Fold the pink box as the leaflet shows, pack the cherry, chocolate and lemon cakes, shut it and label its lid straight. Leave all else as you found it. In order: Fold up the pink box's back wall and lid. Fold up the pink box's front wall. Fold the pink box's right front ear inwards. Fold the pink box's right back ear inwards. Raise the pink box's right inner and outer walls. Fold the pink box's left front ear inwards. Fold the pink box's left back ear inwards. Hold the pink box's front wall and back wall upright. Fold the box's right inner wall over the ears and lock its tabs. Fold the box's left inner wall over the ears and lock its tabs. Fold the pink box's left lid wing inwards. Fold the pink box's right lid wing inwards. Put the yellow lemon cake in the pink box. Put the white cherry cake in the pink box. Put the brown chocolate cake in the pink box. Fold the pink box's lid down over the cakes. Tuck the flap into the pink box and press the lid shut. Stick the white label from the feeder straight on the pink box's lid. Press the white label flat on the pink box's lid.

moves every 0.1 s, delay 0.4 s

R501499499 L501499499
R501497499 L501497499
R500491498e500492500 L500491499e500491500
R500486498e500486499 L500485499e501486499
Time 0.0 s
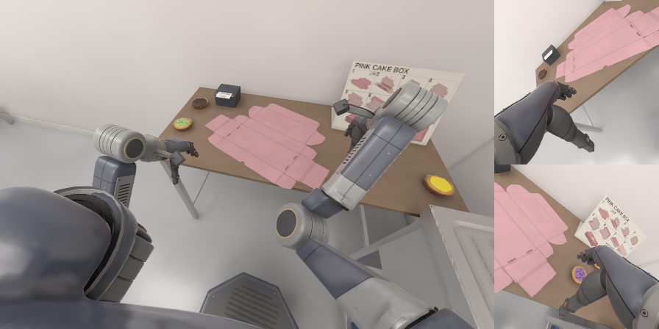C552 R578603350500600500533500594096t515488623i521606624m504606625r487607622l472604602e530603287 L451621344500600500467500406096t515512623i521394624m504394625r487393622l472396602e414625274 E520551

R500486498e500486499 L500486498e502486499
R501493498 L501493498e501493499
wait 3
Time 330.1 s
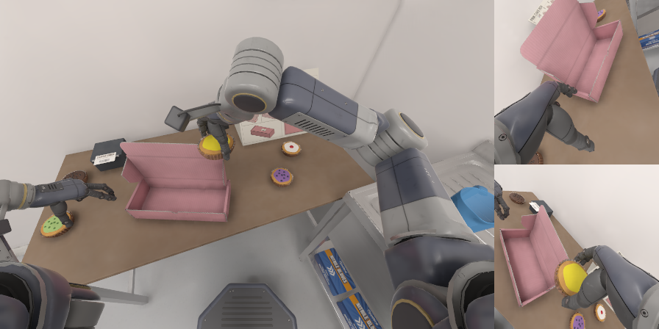C551 R479581334497600505442494581078t515501625i524595626m506594626r490543556l478541551e570565320 L386629314500600500434500425096t515512623i524394624m506394625r490460567l478461559e400621245 E500550

R453506483
R462520485
R475535488
R489546492
R499552496e502527500
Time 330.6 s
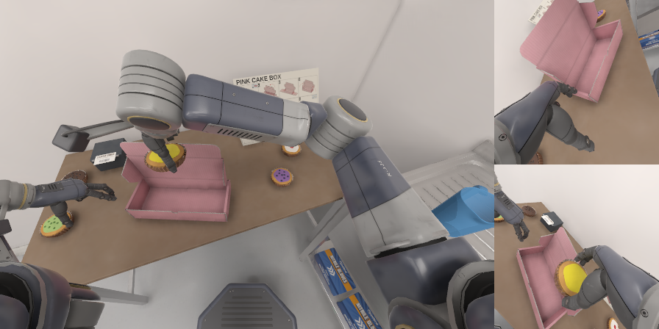C551 R451581324497600505442494581076t515501624i524593626m506593625r490543556l478541551e543558321 L386629314500600500434500425096t515512623i524394624m506394625r490460567l478461559e401620245 E500550

R502553502e506527500
R502551509t500508500i500496500m500493500e509525500
R502549518e509524499
R502546525e509523498
R503544528e507522497
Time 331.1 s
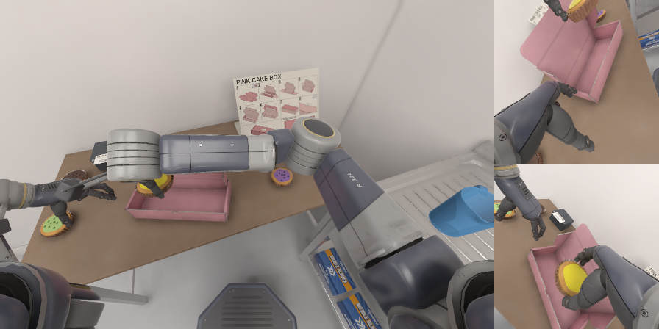C551 R441605320497600505441494581076t515502624i524593626m506592625r490543556l478541551e533568319 L386628314500600500433500425096t515512623i524394624m506394625r490460567l478461559e400620245 E500550

R503538525e505518497
R503520514
R502504503
hold
hold
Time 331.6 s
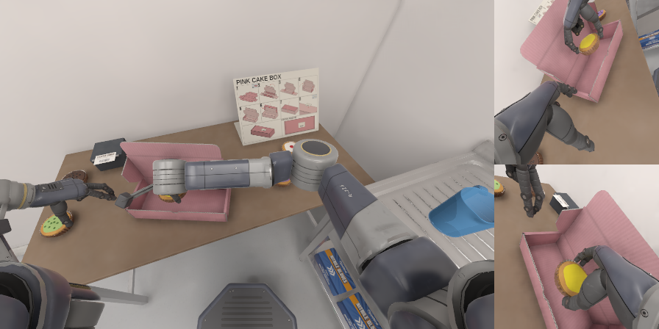C551 R441631332497600505441494581074t515502624i524592626m506591625r490543556l478541551e538581318 L386629314500600500434500425096t515512623i524394624m506394625r490460567l478461559e400620245 E500550

hold
hold
hold
R501498500
hold
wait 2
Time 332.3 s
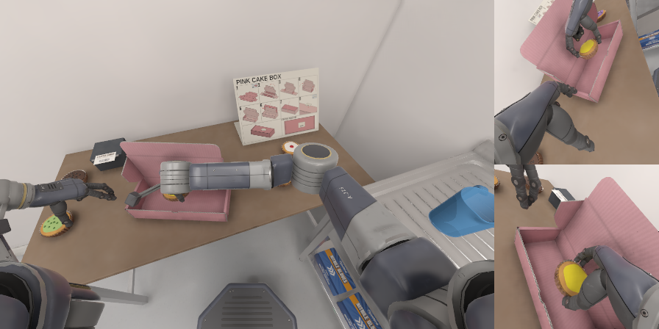C551 R442635335496600505442493581074t515503624i524591626m506591625r490543556l478541551e539584317 L386628314500600500434500425096t515512623i524394624m506394625r490460567l478461559e400620245 E500550

hold
hold
hold
hold
hold
Rt499508501
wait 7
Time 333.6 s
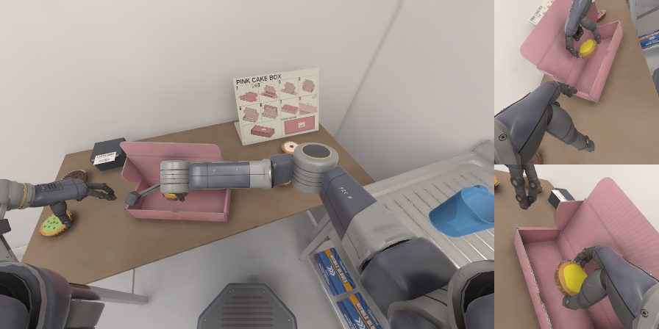C551 R442634335496600505442493581073t514503624i524591626m506591625r490543556l478541551e539584317 L386628314500600500434500425096t515512623i524394624m506394625r490460567l478461559e400620245 E500550

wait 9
Rt501508500i499498500
hold
hold
hold
hold
hold
hold
R501511501
R502523503
R502529503
R501529503e498511496
R501526500e497509496
